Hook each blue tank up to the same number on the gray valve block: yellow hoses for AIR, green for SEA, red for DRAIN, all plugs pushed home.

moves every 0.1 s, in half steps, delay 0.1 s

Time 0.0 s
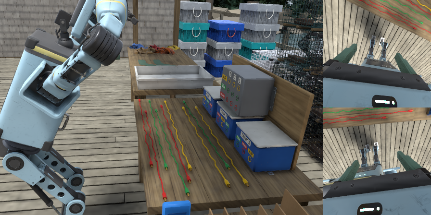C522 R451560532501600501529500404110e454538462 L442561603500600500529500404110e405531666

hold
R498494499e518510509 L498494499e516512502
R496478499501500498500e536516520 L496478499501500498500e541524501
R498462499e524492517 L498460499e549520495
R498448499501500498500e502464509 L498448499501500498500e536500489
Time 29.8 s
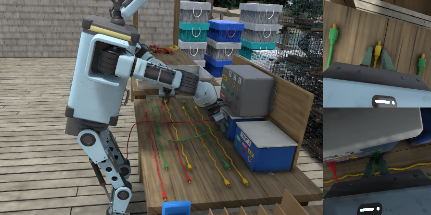C522 R594673593547588507513501401015e529589533 L512685718494587549599500512027e465588722

R538500501 L508504501
R542500501
R540498501501500494500 L508506501500500500473
hold
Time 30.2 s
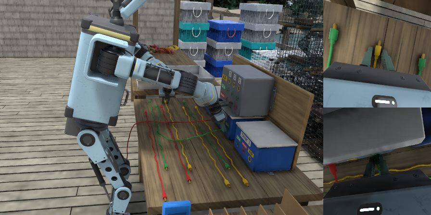C522 R595674593545589506513500401015e529590535 L512685718494587550599500512027e465588722

hold
hold
hold
hold
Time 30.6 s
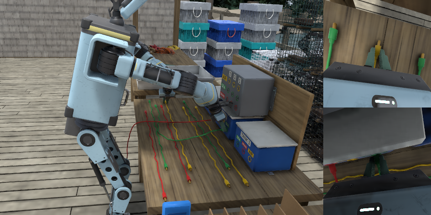C522 R595674593545589506513500401015e529590535 L513685718494587550599500512014e466588722

R524498499
R510498499
R502498498
R496498499
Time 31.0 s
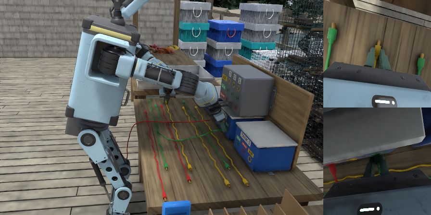C522 R595674593547588506513500401015e529589534 L513685718494587550599500512014e466588722

R496498499
hold
hold
R496498499500500500516 L492492501
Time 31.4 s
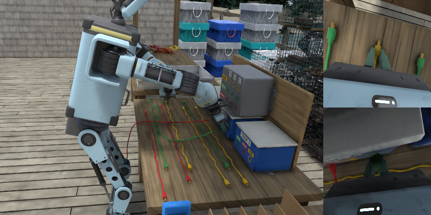C522 R595674593548587507513501401015e530589533 L514685718494587550599500512014e466588722

R494496499 L484474498498502500500
R488486496 L475446491500508500500
R483476492498502500500 L466426479500516500500
R464464485 L464420469500526500500
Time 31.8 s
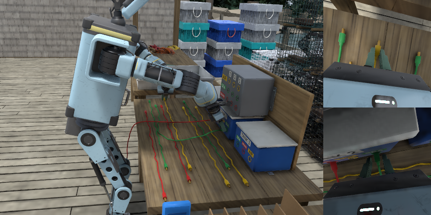C522 R593672592548587507513500401031e530588531 L509677716496587550600500507014e461585725

R444454479 L467422457500532500500
R434458467500506500500 L473430442500536500500
R430470463500514500497e505466448 L481442429500538502500
R435480461500522500500 L489456418500538502500
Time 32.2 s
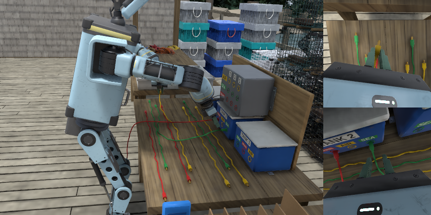C522 R581663587549587505510500400031e532580520 L503660706509587548598499482014e451577729

R441486460500530500500 L496468409500538500500e531502492
R445492460500534502500 L503476404500538500500
R445494458500534502500 L509482400498538500500
R443498454500534500500 L513492399498538500500
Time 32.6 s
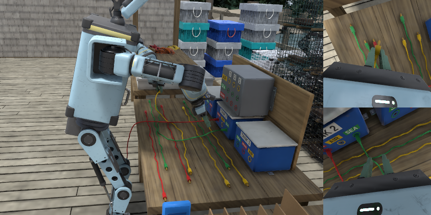C522 R568660578548587494487500401028e532577513 L502653685523587543589500454014e457578728

R445496455498534500500 L519494400500538500500
R447496455498534500500 L521496402500536500500e580524456
R447498457500534500500 L525500402498536500500e579520450
R447498455500534500500 L527502403498538500500
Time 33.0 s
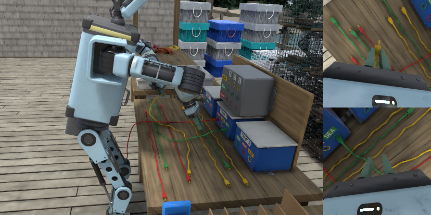C522 R555659568545587481462500408028e531579509 L506652663535587535572499431014e473584719

R447498455498532500500 L527504403498538500500
R448500453498534500500 L531508401498538500500
R446502453500534500500 L533510401500538500500
R448500453500532500500 L535510406500538500500
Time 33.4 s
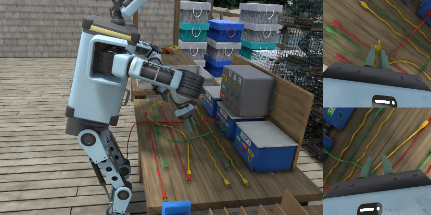C522 R544659557539587470439500421028e529581504 L513653641543587523549499413014e489589706

R448500453498532500500 L539512406498538500500
R446500453498534500500 L543514407498538500500
R445502455500534500500 L546514411498534500500
R447502455500534500500 L555518417498522500500
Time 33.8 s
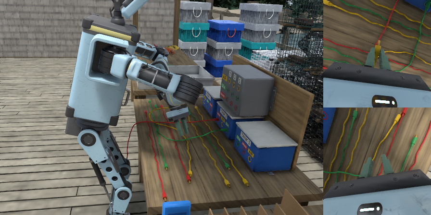C522 R532659547530587461421500438028e527585497 L522656620548587509522498402014e500591692

R448504453500534500500 L567522422498510500500
R447506455500534500500e488506472 L577528437
R445506455498534500500e495492479 L587530453
R445508456498532502500e489498476 L594532476
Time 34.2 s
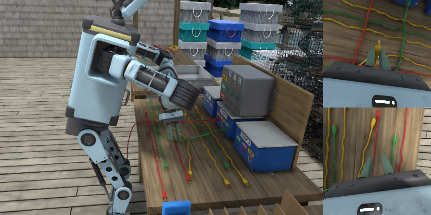C522 R520660536519587455408500461028e523587490 L537662604548588505515498401014e507592678

R445510458500532502500e480510467 L598532495
R443514456500532500500e474516464 L600534507
R443518456498528500500 L601534515
R441528456500518500500 L601530517
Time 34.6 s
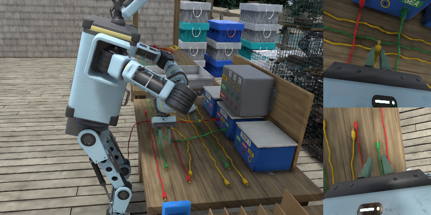C522 R508663527508587451401500484028e519589484 L559669603548588505515498401014e509594670

R437538457 L596528519
R448542465 L583520515
R464540479 L565514513
R477532491 L545510510
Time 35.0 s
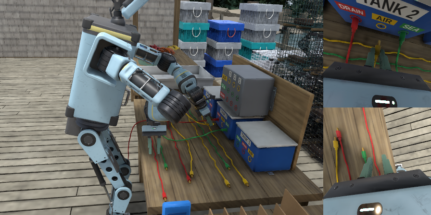C522 R496671519505587451401500490028e513594477 L579674606548587505514497401014e510595662

R488520496 L527506508
R494510499
hold
R500500500 L500500500
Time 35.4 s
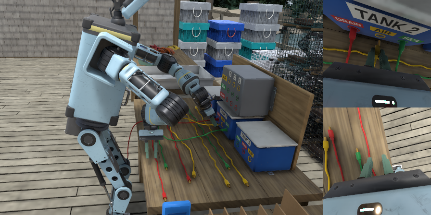C522 R493675518505587451401500490028e511597477 L584675607548587505514497401014e511596657

hold
hold
hold
hold
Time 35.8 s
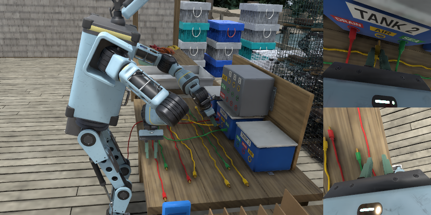C522 R493675518505587451401500490028e511597477 L584675607548587505515497401014e511596657

hold
hold
hold
hold
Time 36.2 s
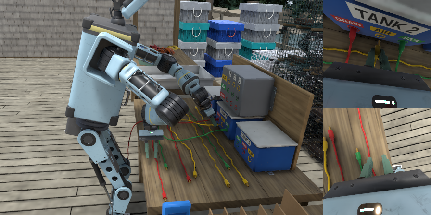C522 R493675518505587451401500490028e511597477 L584675607548587505515497401014e511596657

hold
hold
hold
hold
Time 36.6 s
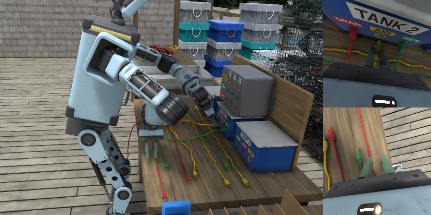C522 R493675518505587451401500490028e511597477 L584675607548587505515497401014e511596657

hold
hold
hold
L506500503500502500500
L510498503
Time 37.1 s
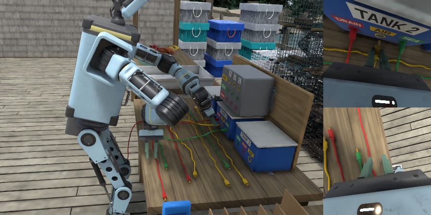C522 R493675518505587451401500490028e511597477 L584675607548587505515497401014e511596657

L512498504500502500500
L514500502
L514500502
L512500502
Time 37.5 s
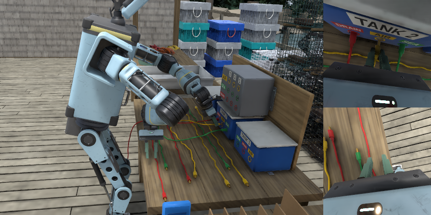C522 R493675518505587451401500490028e511597477 L587675608548587504513498401014e511595656

L512500502
L514500502
L518498504500500498500
L522498505
